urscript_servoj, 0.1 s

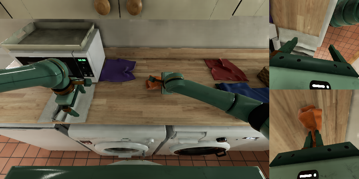R joints 51 36 -73 101 42 -83 3, 543 -164 1029, 67 -1 -74, 74 0 67, 11. L joints 79 61 -92 125 100 -95 4, 373 254 1085, 11 -1 -99, -99 1 -11, 108. Torso joints 497. Base. Head 0 52. Camera 100 0 1528, 62 0 -78, 0 -100 0
servoj([0.8948, 0.6244, -1.2698, 1.7623, 0.7314, -1.4405, 0.0455]) # right
rq_move(230) # right
servoj([1.3748, 1.0660, -1.6114, 2.1759, 1.7488, -1.6598, 0.0613]) # left
rq_move(4) # left
set_torso([0.497])
set_base([0.000, 0.000, 0.0000])
set_head([0.0014, 0.9020])

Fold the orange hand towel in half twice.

servoj([0.8408, 0.6415, -1.2850, 1.8038, 0.6413, -1.4318, 0.0938]) # right
rq_move(241) # right
set_base([0.000, 0.000, 0.0001])
